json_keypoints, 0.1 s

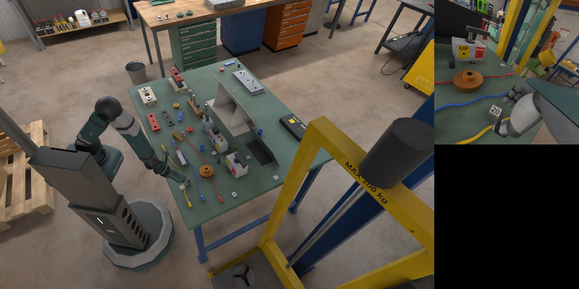R 91 -448 57, 30 -12 -95, -40 -92 -1, 43, tips 15 18 124, 21 76 125, 4 76 125. Base. Camera -563 -761 1226, 62 11 -77, 17 -99 0
{"arm": {"points": [55.0, -433.1, 170.1, 103.6, -419.2, 56.8, 78.7, -477.0, 56.5], "thumb": [15.1, 18.0, 124.4], "index": [21.1, 75.8, 125.5], "middle": [4.2, 76.1, 125.5]}, "base": [0.0, 0.0, 0.000]}

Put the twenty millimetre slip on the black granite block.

{"arm": {"points": [52.7, -440.4, 163.1, 100.7, -426.9, 49.5, 75.9, -484.7, 49.6], "thumb": [15.3, 18.0, 124.5], "index": [21.0, 75.6, 125.6], "middle": [4.2, 75.7, 125.4]}}
